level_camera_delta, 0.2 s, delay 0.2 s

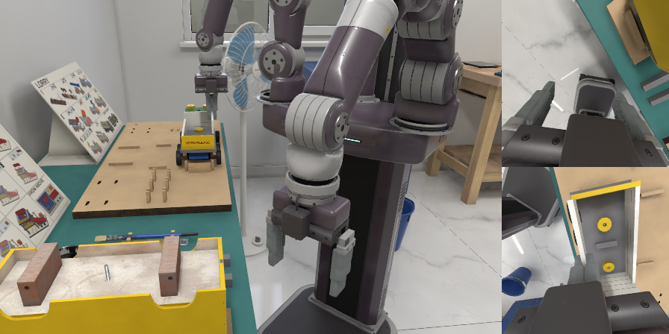R -116 320 1142, 0 100 0, -99 0 -11, 5. L 83 359 456, 0 100 0, -78 0 63, 94. Base. Camera 483, 0 40 92, 100 -1 0

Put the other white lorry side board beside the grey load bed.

R500510501500500500495 L500500500
